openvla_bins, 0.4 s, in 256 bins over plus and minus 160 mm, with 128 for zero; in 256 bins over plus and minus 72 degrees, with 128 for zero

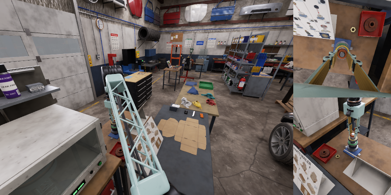R -373 234 1257, 0 90 43, -39 40 -83, 41. Camera 989, 0 -90 -43

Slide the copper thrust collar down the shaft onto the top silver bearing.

128 129 128 128 128 128 81
